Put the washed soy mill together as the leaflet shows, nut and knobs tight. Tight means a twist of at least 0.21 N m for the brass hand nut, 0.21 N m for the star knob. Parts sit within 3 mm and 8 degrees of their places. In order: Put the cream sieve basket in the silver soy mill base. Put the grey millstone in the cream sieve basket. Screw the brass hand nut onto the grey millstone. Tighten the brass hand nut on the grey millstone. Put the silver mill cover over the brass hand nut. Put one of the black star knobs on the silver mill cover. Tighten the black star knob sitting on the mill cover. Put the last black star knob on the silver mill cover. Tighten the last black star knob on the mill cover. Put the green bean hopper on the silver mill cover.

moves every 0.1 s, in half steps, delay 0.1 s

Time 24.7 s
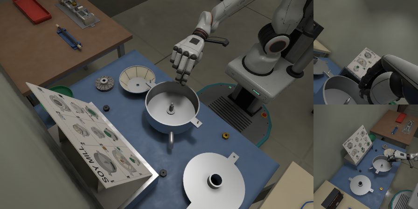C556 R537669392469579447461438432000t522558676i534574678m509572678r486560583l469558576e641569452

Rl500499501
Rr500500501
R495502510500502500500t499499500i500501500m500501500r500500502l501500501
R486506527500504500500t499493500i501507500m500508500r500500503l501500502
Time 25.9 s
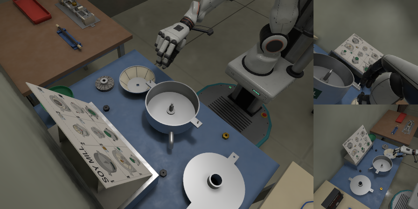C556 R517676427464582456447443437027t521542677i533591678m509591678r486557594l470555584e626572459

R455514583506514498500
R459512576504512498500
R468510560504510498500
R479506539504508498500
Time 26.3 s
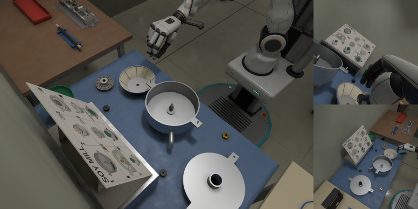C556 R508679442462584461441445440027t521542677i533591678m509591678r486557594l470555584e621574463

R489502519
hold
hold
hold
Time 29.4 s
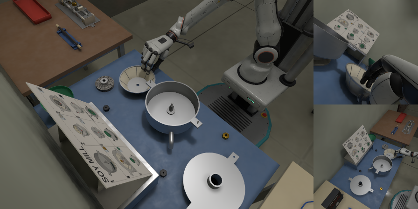C556 R501709441461584463439446442027t521542677i533591678m509591678r486557594l470555584e609598466

hold
hold
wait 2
Rt500505500i500495500m500496500
hold
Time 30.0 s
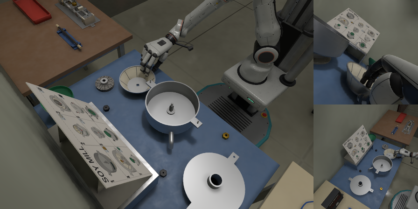C556 R500710440460584463439446442027t521542677i533591678m509591678r486557594l470555584e609598466

Rt500505500i500495500m500496500
Rt500505500i500495500m500496500
Rt500504500i500495500m500496500
Rt500504500i500495500m500496500
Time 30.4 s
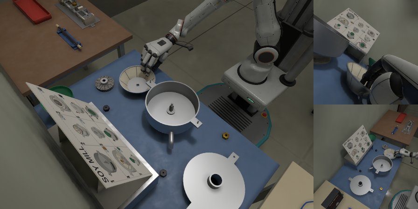C556 R500710440460584463439446442016t521548677i533585678m509586678r486557594l470555584e609598466

Rt500504500i500494500m500495500
Rt500504500i500495500m500496500
Rt500505500i500494500m500495500
Rt500505500i500499500m500495500
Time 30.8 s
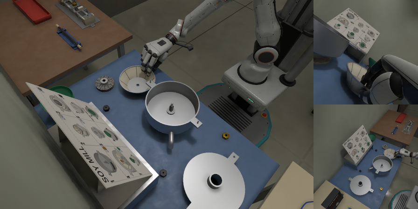C556 R500710440460584463439446442005t522553677i534578679m509580678r486557594l470555584e609598466

Rt500505500m500495500
Rt500504498i499495498m500499499
Rt501512496i498490497m500495497r500501497l500501497
Rt501516493i498488496m499493495r500500496l501501496
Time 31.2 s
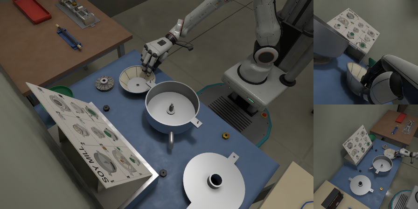C556 R500710440460584463439446442000t522556677i534576678m509578678r486557593l470555584e609598466

Rr500500496
Rt502517494m499493497r500500496l501501496
Rt502520493i497489496m500492497r500500496
Rt502522492i497488495m500491496r500500496l501501497
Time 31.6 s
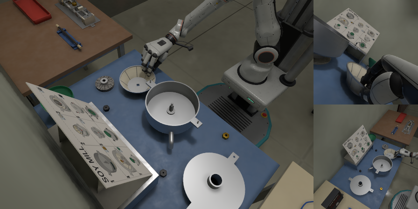C556 R500710440460584463439446442000t521556676i534575678m508576677r486557588l470557579e608598466

Rt503523491i496487495r500501496l500501497
R500490500r500501496l500501497
R498476504r499501496l500501497
R493456508r499501496l500501497
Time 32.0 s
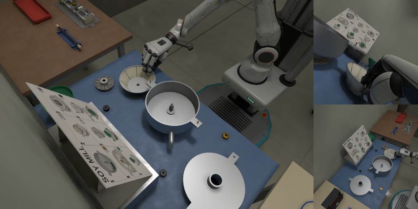C556 R500708441460584463439446442000t521557676i533575678m509576677r486558583l470558575e610597466

R493442510
R493434510
R495438508m499490495r500502499
R496446506
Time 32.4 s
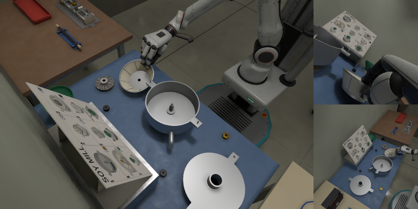C556 R499697442461584464439446442000t521557676i533576679m509577678r486559581l469559573e614595464

R496460504
R500478502
R502490500
hold
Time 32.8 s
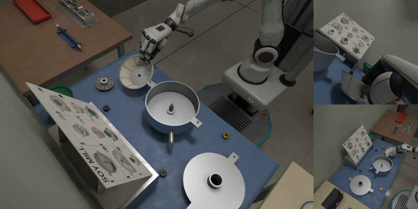C556 R498690443461585464439447442000t521558676i533576679m510578678r486560580l469559573e618593463

hold
R500478500
R500454502
R500424502
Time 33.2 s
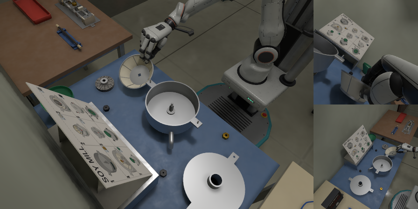C556 R498688443461584464439447442000t521558676i533576679m510578678r486560580l469559573e619593463

R500408502
R502396498m498488494r499501499
R507396492500496502500
R518404477498490502500
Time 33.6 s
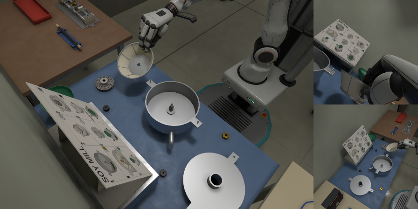C556 R498668443461585464439447442000t521558676i533576679m509578678r486561580l469559573e628590460

R529420458496484502500t505521493
R540454436496478504500
R549488425496472504500
R551514419494470504500
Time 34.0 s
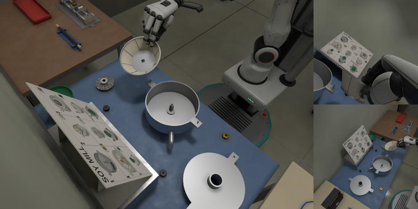C556 R505655433464583458448445435000t521557676i533576679m509578678r485561580l469559573e635588457

R551528419494470504500
R551534421494470502500
R551534421492470501500
R551534419492470501500
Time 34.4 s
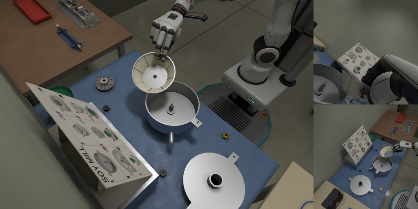C556 R517660415473582449464442427000t521558676i533576679m509578678r485561580l469559573e635588455

R549534421492470501500
R545530429494472500500
R538526438494476500500
R527518458494484500500
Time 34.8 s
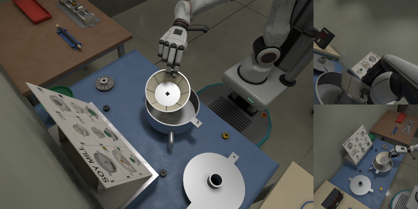C556 R527667398483580442480440423000t521557676i533576679m509578678r485561580l469559573e631589454

R518512475494490500500
hold
R502500498498498500500
Rt505521492m499487493l500500499
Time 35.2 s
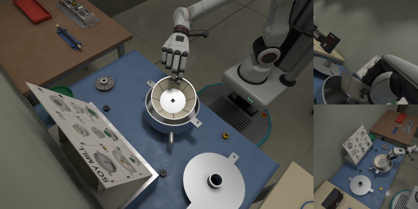C556 R531670394487579440485438423000t521557676i533576679m509578678r485561580l469559573e629589454

R502498500
hold
R502498500498500500500
R500504502498502498500
